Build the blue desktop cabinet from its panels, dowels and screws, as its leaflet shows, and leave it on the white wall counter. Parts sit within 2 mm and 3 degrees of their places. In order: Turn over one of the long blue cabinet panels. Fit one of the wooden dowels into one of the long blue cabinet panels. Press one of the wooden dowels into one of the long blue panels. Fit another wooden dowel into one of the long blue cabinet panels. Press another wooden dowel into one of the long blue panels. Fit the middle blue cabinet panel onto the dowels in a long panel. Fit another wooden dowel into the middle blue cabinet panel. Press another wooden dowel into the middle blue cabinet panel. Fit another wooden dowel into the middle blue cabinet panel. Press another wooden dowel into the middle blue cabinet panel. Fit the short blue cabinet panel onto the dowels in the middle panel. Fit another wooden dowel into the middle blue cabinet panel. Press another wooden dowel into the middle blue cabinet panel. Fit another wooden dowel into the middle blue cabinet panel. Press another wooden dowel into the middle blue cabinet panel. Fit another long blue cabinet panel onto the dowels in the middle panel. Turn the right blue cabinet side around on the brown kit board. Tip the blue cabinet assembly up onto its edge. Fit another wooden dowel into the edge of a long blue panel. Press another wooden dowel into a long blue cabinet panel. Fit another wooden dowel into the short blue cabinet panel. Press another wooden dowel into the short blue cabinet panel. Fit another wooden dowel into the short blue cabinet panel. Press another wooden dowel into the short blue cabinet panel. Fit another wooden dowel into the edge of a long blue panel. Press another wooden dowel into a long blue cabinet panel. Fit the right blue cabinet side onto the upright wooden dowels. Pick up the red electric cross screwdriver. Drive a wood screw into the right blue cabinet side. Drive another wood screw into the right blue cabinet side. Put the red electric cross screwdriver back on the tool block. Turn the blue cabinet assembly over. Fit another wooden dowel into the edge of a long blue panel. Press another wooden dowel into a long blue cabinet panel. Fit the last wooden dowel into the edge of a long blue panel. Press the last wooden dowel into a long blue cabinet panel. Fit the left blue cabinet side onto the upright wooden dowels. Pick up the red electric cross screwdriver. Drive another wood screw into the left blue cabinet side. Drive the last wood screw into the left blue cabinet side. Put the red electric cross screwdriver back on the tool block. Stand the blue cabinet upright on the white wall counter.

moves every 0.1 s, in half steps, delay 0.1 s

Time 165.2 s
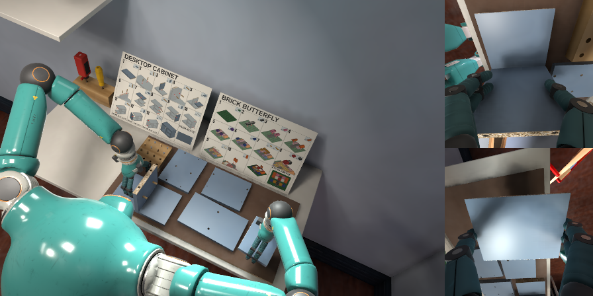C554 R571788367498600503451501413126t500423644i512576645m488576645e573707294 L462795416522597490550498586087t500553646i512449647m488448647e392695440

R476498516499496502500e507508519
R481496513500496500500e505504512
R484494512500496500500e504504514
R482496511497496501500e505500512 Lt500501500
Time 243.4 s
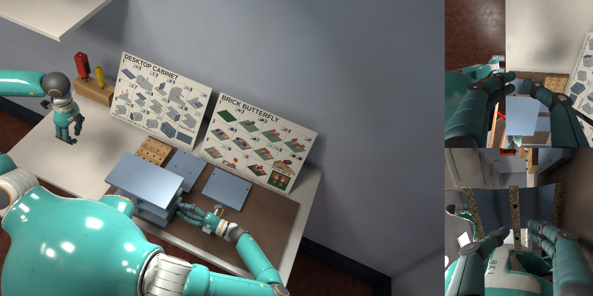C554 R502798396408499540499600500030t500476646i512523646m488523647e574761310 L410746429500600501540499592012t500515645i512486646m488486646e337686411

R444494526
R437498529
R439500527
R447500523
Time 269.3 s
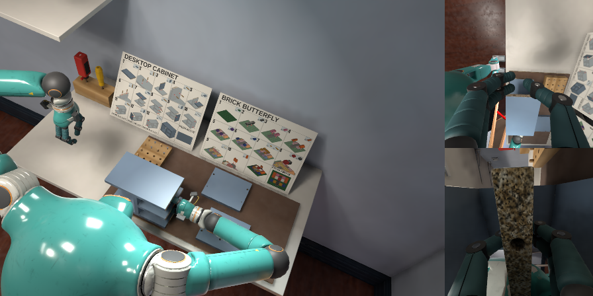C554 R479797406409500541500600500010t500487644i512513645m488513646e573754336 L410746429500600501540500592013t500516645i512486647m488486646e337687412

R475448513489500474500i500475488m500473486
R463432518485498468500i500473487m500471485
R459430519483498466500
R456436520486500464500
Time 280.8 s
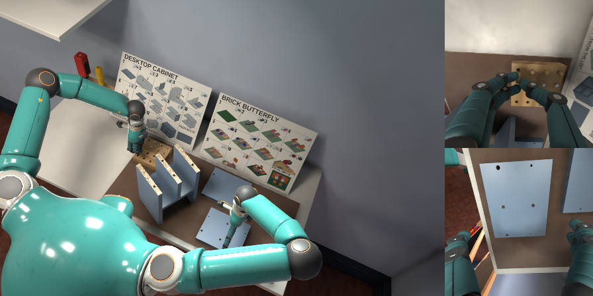C554 R550797380500600499539501592126t500413638i512586639m488586639e575700320 L455799458500600500541500591000t500508645i512491647m488497645e393701443

L521416488498488499500e502450482
L524396482500486500500
L525388481500486500500
L525388481497486501500
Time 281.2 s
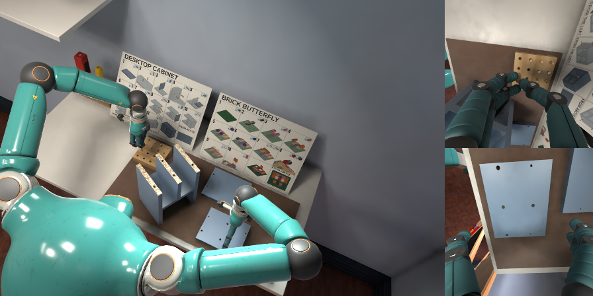C554 R550797380500600499539501592126t500413638i512586639m488586639e575700320 L459782455500600500533500594000t500508645i512491647m488497645e393692439

L526388483497486501500
L526388483498486499500
L527388481498486499500
L530394478499482502500
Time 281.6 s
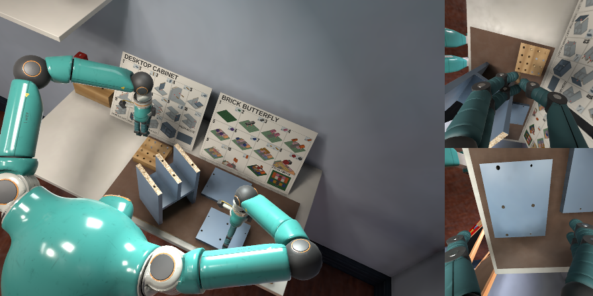C554 R550797380500600499539501592126t500413638i512586639m488586639e575700320 L465757451501600499522501597000t500508645i512491647m488497645e393682434

L551424464497470501500e546460468
L577456448498458499500
L592482441497450501500
L597492436498448499500
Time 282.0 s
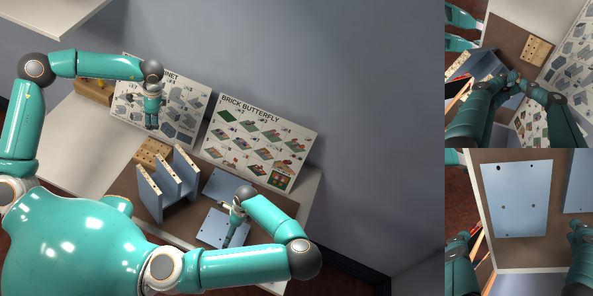C554 R550797380500600499539501592126t500413638i512586639m488586639e575700320 L478739442501600498495502600000t500508645i512491647m488497645e408673425

L596502433496446499500
L594502435496446499500
L588500439498450499500
L579502447498456499500
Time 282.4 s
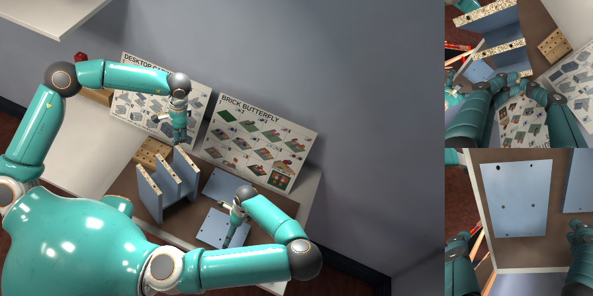C554 R550797380500600499539501592126t500413638i512586639m488586639e575700320 L497739430502600496461504592000t500508645i512491647m488497645e422673419

L558510461498466499500
L537520476498478499500
L516520488498490499500
L505518497
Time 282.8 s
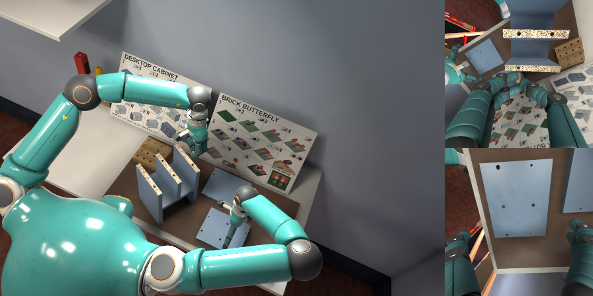C554 R550797380500600499539501592126t500413638i512586639m488586639e575700320 L510741421503600496439505579000t500508645i512491647m488497645e434675413

L500512500501500498500
L500508500
hold
hold
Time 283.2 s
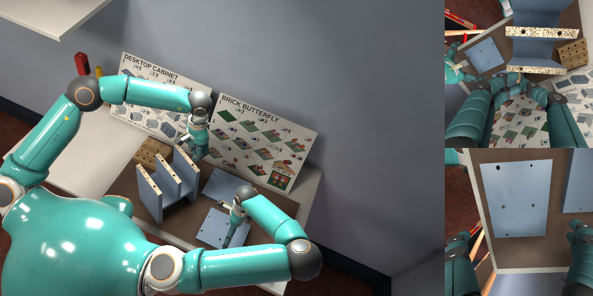C554 R550797380500600499539501592126t500413638i512586639m488586639e575700320 L511744420504600496438506578000t500508645i512491647m488497645e435675413

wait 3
L497506501
L497512501503500499500
L497518501504500499500
L497522501506500500500
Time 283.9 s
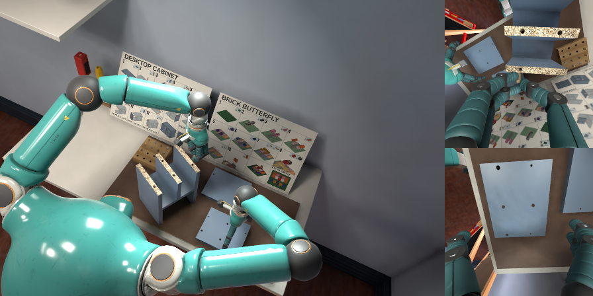C554 R550797380500600499539501592126t500413638i512586639m488586639e575700320 L510746420504600497438505578000t500508645i512491647m488497645e434675413

L498524499504500499500
L498522499503500499500
L497516501503500499500
L499508502
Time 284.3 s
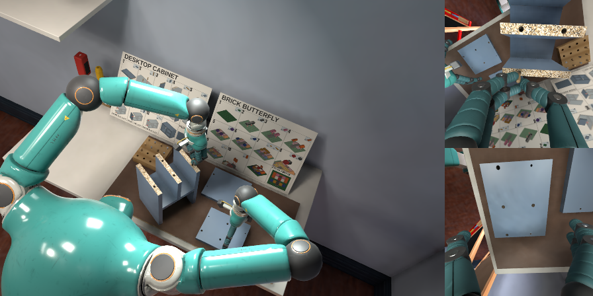C554 R550797380500600499539501592126t500413638i512586639m488586639e575700320 L510750420504600499438503578000t500508645i512491647m488497645e434676413

L500506500
L500508500
L500508500
L500506500
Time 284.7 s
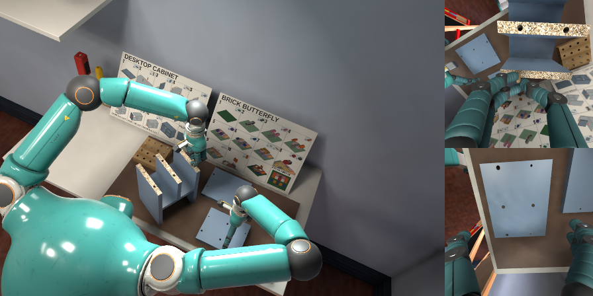C554 R550797380500600499539501592126t500413638i512586639m488586639e575700320 L510752421505600500438503578000t500508645i512491647m488497645e434676414

Lt500497499i500508497
hold
hold
Lt500498500i500504499
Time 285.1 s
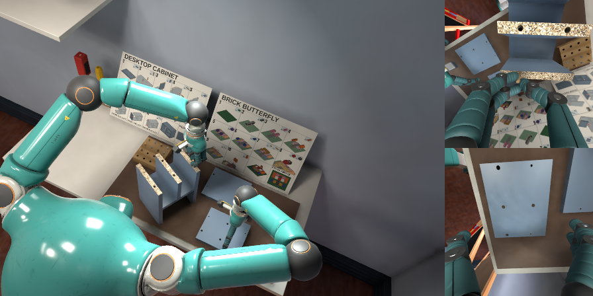C554 R550797380500600499539501592126t500413638i512586639m488586639e575700320 L510753421505600500438503578000t500508645i512491647m488497645e435676414

Lt500499500i500500501
Lt500501500i500498500m500498500
Lt500503499i500497499m500497500
Lt500504499i500497499m500495500
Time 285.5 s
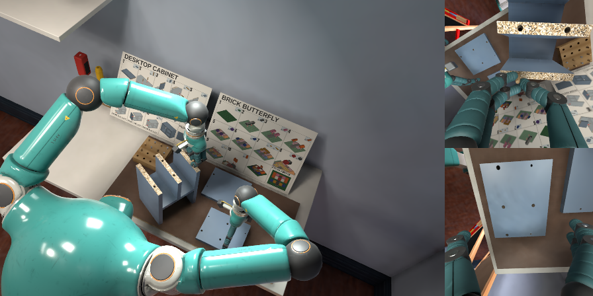C554 R550797380500600499539501592126t500413638i512586639m488586639e575700320 L510753421505600500438503578000t500509645i512490648m488497645e435676414

Lt500505500i500496500m500493501
Li500497500m500493501
Lt500503501m500494501
L500498500m500496501
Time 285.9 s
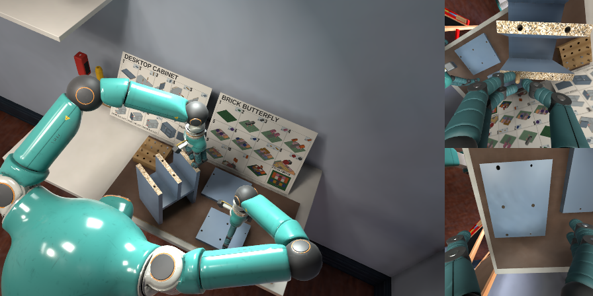C554 R550797380500600499539501592126t500413638i512586639m488586639e575700320 L510753421505600500438503578009t500514645i512486647m488490646e435676414

L500494500
L500484500
L500474500
L500474500m500499500
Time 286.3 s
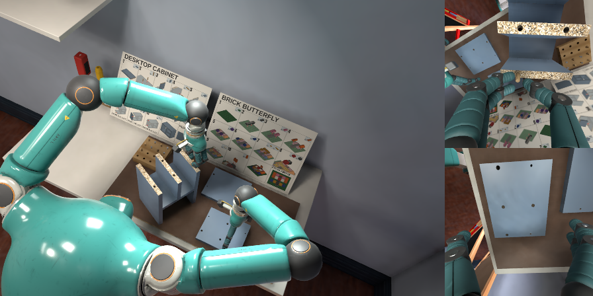C554 R550797380500600499539501592126t500413638i512586639m488586639e575700320 L510751421505600500438503578012t500515645i512485647m488486646e434676414

L500486500
L500494500
hold
hold
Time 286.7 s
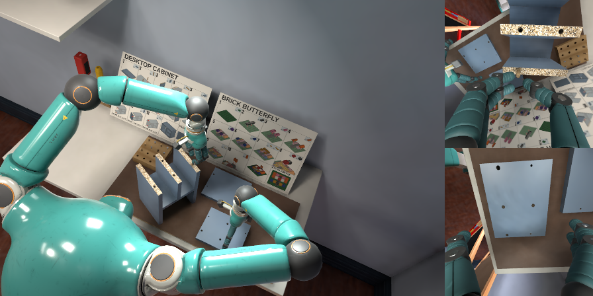C554 R550797380500600499539501592126t500413638i512586639m488586639e575700320 L510748421505600500438503578013t500515645i512485647m488486646e434675413

hold
L503498490496500501500
L506496481493500502500
L508496481493500502500
L506498487
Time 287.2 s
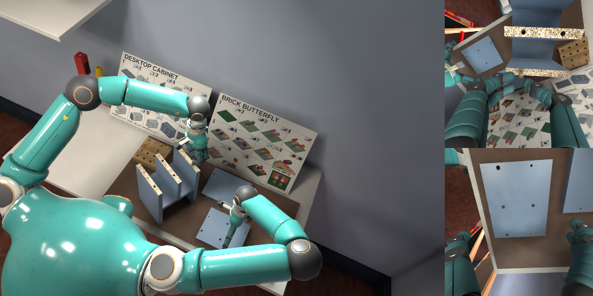C554 R550797380500600499539501592126t500413638i512586639m488586639e575700320 L510747419504600498438504578013t500515645i512485647m488485646e435675413

L502502494
L501504498
L500506500
L500506500
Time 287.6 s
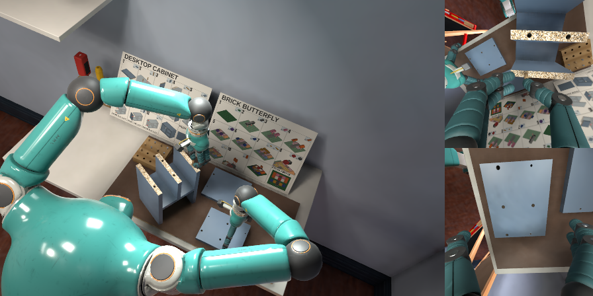C554 R550797380500600499539501592126t500413638i512586639m488586639e575700320 L511747417504600496438505578013t500515645i512485647m488485646e436676412

L499510502
L499514502
L500516500
L500516500
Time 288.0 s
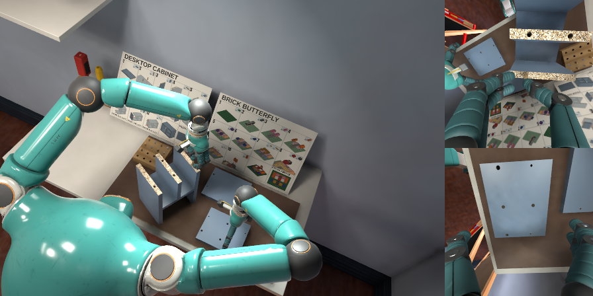C554 R550797380500600499539501592126t500413638i512586639m488586639e575700320 L511749417504600496438505578013t500515645i512485647m488485646e436676413

L500520500t500501501e503502499
L500522500t500502501
L501524498
L501530498497500501500t500504502
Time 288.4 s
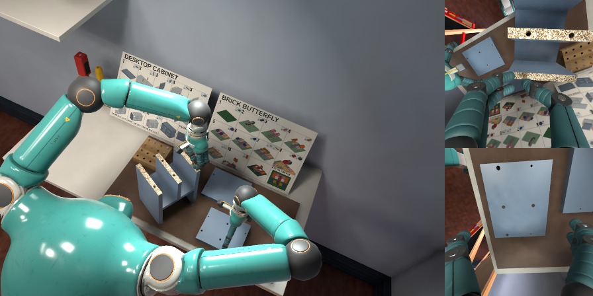C554 R550796380500600499540501592126t500413638i512586639m488586639e575700320 L511750417504600497438505578011t500513644i512485647m488485646e436676412

L501532498
L501536496t500506503
L503538497t500507504
L503540497t500509505
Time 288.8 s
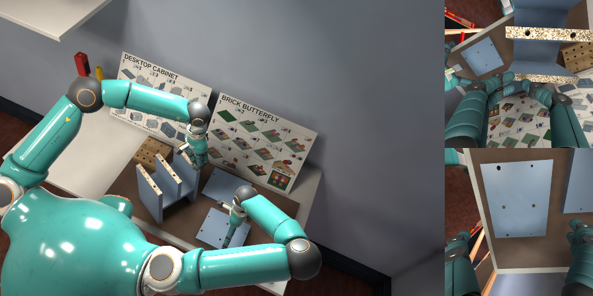C554 R550797379500600499539501592126t500413638i512586639m488586639e575700321 L510752418504600497437505578009t500511643i512485647m488485646e436677413

Lt500510506
Lt500511506
Lt500512507
Lt500513507
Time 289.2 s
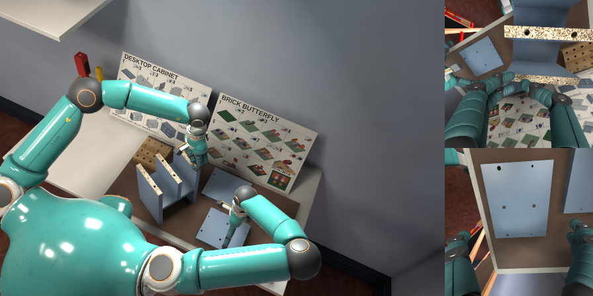C554 R550797379500600499539501592126t500413638i512586639m488586639e575700321 L510753418504600497437505578009t500511642i512485647m488485646e436677413

L502534494t500514507
L502540494t500515507
L503546497t500516507
Lt500516507
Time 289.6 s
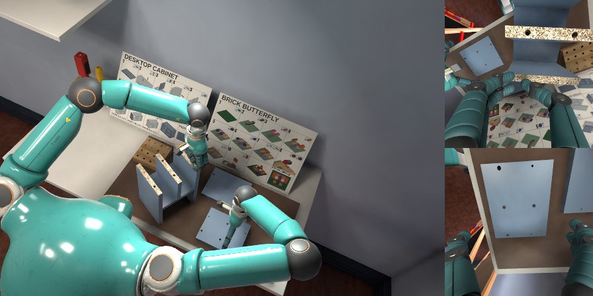C554 R550797379500600499539501592126t500413638i512586639m488586639e575700321 L510753418504600497437505578009t500512643i512485647m488485646e436677413

L501534496t500517507
L495494503496504501500t500518507
L485454514497508501500t500518507
L458442541501524498500t500506502
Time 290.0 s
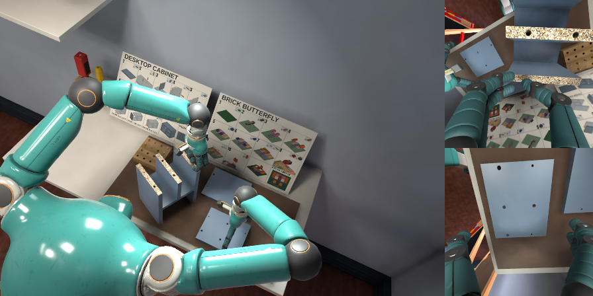C554 R550797379500600499539501592126t500413638i512586639m488586639e575700321 L510753418503600496438505578017t500520648i512485647m488485646e436677413

L426458563501542498500t500492497
L409488577500552500500t500488495
R500504500500500500500 L412498582502554501500
L412502582504554501500t500495498
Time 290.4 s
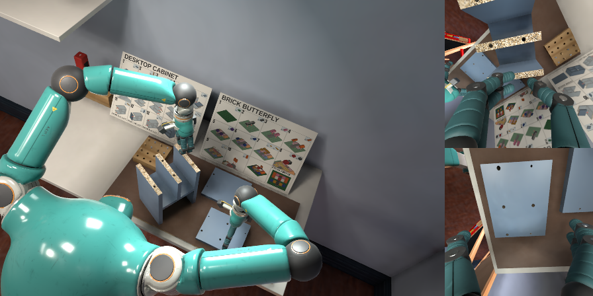C554 R550796380500600500539500592126t500413638i512586639m488586639e575700320 L497744430503600496461504592019t500521648i512485647m488485646e422674421

L413504578504552501500
L411512577502552501500e427516532
L416528575501550503500
L436562558501538503500
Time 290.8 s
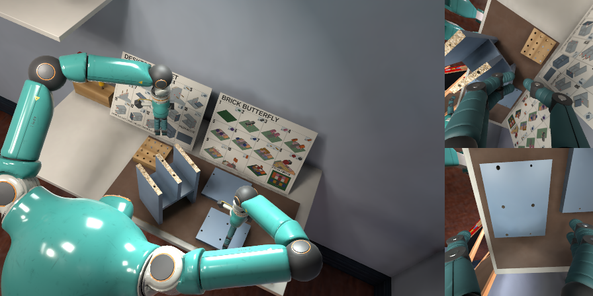C554 R550796380500600500539500592126t500413638i512586639m488586639e575700320 L477745447502600498500502600014t500516646i512485647m488485646e405677429

L456592541502528501500
L467610532502522501500
L470614528502518501500
L471614527502516501500
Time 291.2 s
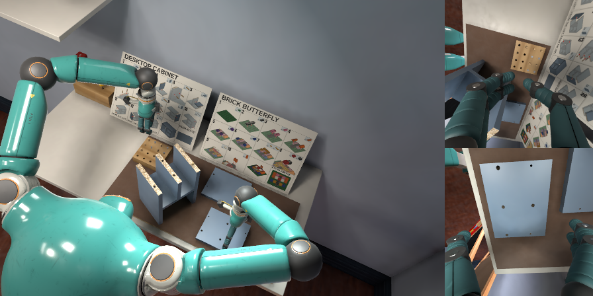C554 R550796380500600500539500592126t500413638i512586639m488586639e575700320 L466763457500600499524501597014t500516646i512485647m488485646e396686436

L471612527502516501500e495548522
L474604523502516501500
L480594519500514500500
L486576510500508500500
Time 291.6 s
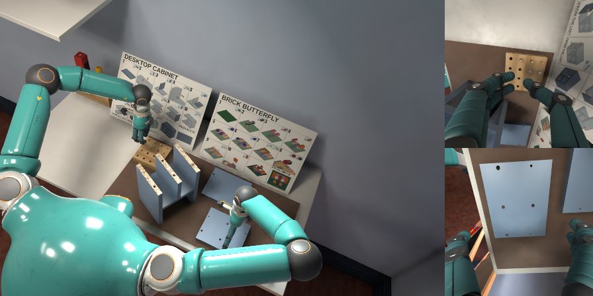C554 R550796380500600500539500592126t500413638i512586639m488586639e575700320 L459787463499600500536501593014t500516646i512485647m488485646e395697441

L492556506
L497536501
L500524500
L500514500
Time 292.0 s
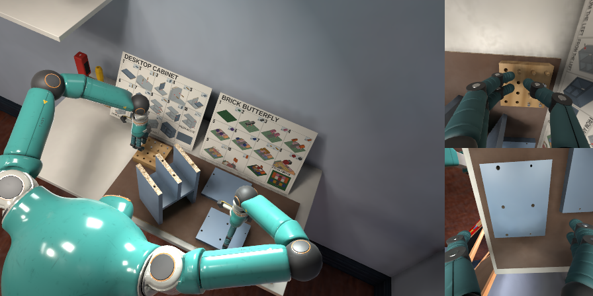C554 R550796380500600500539500592126t500413638i512586639m488586639e575700320 L457800464499600500540501592014t500516646i512485647m488485646e396704443

L500508500
hold
hold
hold
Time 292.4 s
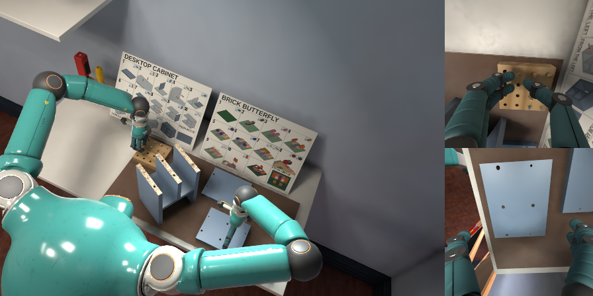C554 R550797380500600500539500592126t500413638i512586639m488586639e575700320 L457801464499600500540500592014t500516646i512485647m488485646e396705444

L502508501501502498500
L504514501
L504520501
L504522501
L500520500
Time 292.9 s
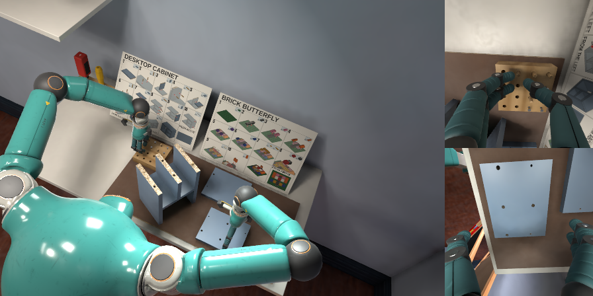C554 R550797380500600500539500592126t500413638i512586639m488586639e575700320 L458804465500600500540500591014t500516646i512485647m488485646e398707444

L500514500
L500510500
L500506500
hold
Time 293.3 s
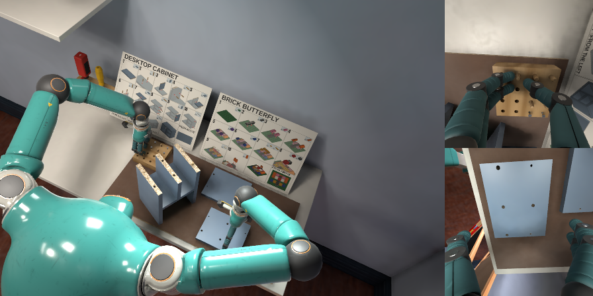C554 R550797380500600500539500592126t500413638i512586639m488586639e575700320 L458807465500600500540500591014t500516646i512485647m488485646e398709444

L500502500t500495500i500504500m500504500
R500500500 Li500505500
Lt500494500i500505500m500505500
L500500500t500494500i500505500m500505500
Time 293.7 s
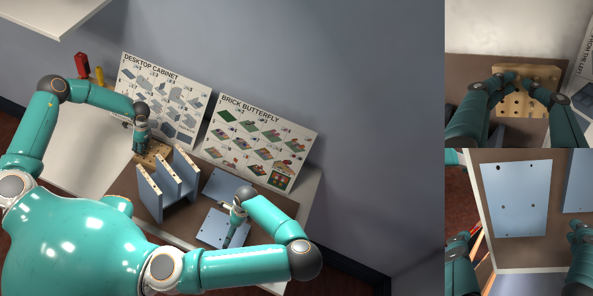C554 R550797380500600500539500592126t500413638i512586639m488586639e575700320 L458808465500600500540500591008t500512646i512488647m488488647e398709444

Lt500495500i500505500m500505500
Lt500499500i500501500m500505500
Lt500497499i500503499m500501500
Lt500494497i500505497m500502498
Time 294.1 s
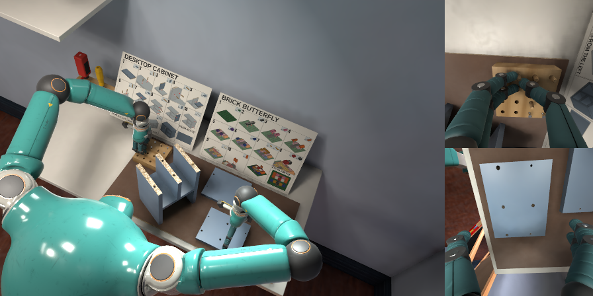C554 R550797380500600500539500592126t500413638i512586639m488586639e575700320 L458807465500600500540500591000t500509646i512490648m488493647e398709444

Lt500492496i500507497m500502498
hold
Li500508497m500502499
Lt500495498
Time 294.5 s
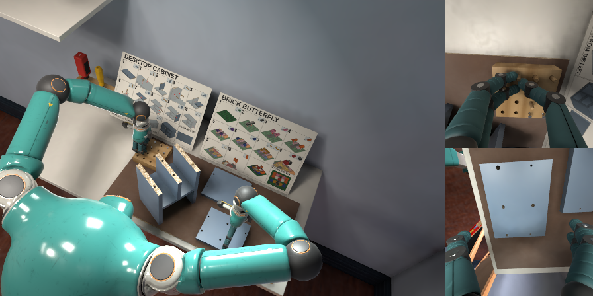C554 R550797380500600500539500592126t500413638i512586639m488586639e575700320 L458807465500600500540500591000t500507645i512490647m488495645e398709444

hold
Lm500501500
hold
hold
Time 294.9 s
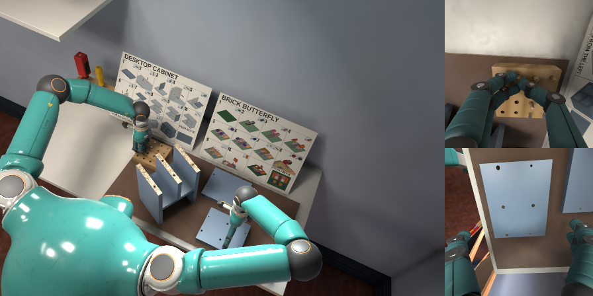C554 R550797380500600500539500592126t500413638i512586639m488586639e575700320 L458807465500600500540500591000t500507645i512490647m488496645e398709444

L500498500
L500492500
L500482500
L500470500
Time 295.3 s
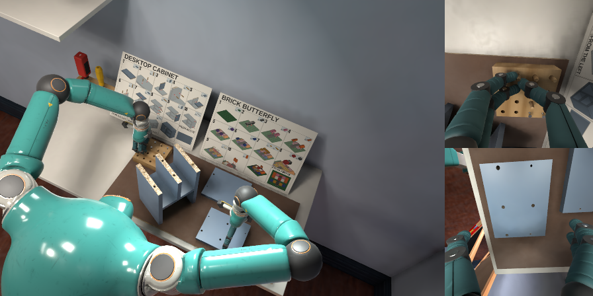C554 R550797380500600500539500592126t500413638i512586639m488586639e575700320 L458807465500600500540500591000t500507645i512490647m488496645e398708444

L500458500
L500462500
L500480500
hold
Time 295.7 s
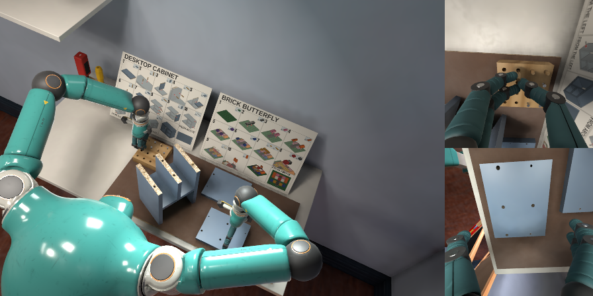C554 R550797380500600500539500592126t500413638i512586639m488586639e575700320 L458799465500600500540500591000t500507645i512490647m488496645e396704443

hold
L504474495500498500500e500478494
L507442490500494500500
L511408485500488500500
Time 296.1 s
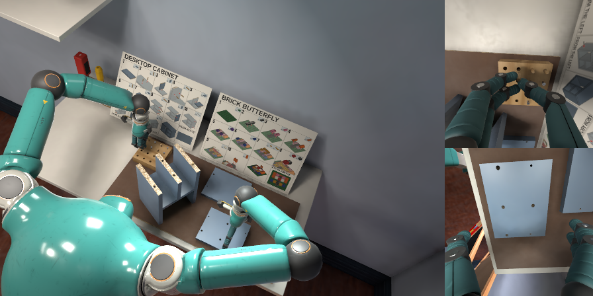C554 R550797380500600500539500592126t500413638i512586639m488586639e575700320 L458797464500600500540500592000t500507645i512490647m488496645e396702443

L513390479498486499500
L513382477498484499500
L513382479499484502500
L513382479499484502500e499444470
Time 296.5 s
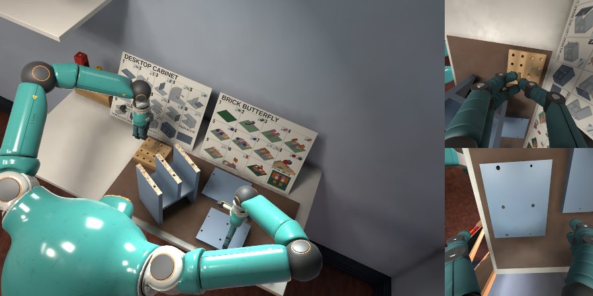C554 R550797380500600500539500592126t500413638i512586639m488586639e575700320 L461774460501600500530500595000t500507645i512490647m488496645e393691439

L513382477498484499500e500442466
L517384474498480499500
L521398465497474501500
L536434444497460501500
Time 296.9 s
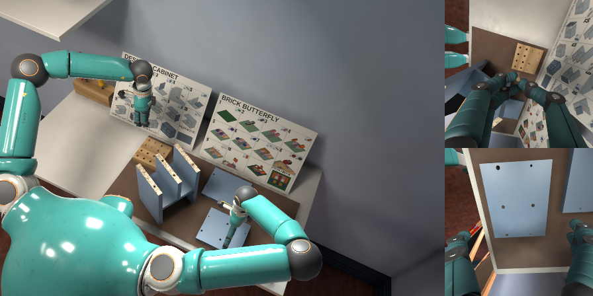C554 R550797380500600500539500592126t500413638i512586639m488586639e575700320 L464748455501600499517501599000t500507645i512490647m488496645e394679432

L551474424497444501500
L556496413496436501500
L556500415496434499500
L550502421496438499500
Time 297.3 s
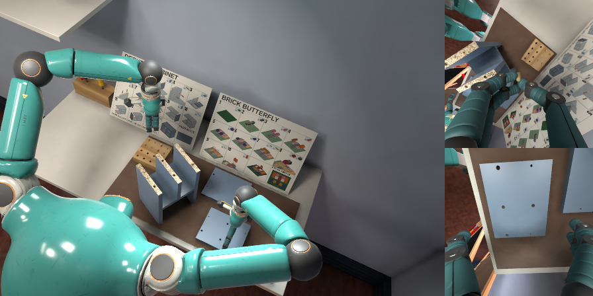C554 R550797380500600500539500592126t500413638i512586639m488586639e575700320 L474740440501600498479503598000t500507645i512490647m488496645e401671425

L545502430496446499500i500509496
L536510446498460499500
L524518463498472499500e527488479
L512520483498486499500
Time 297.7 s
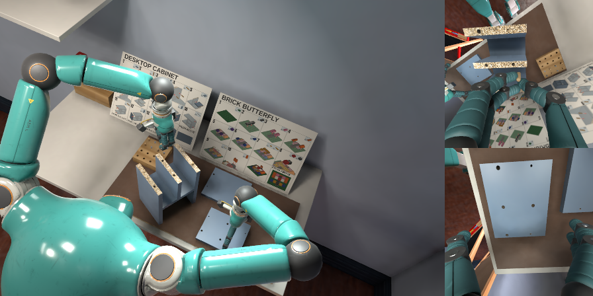C554 R550797380500600500539500592126t500413638i512586639m488586639e575700320 L484740425503600497443504582000t500507645i512490647m488496645e409666419

L504518495
L500514500
L499506502500500500500
hold
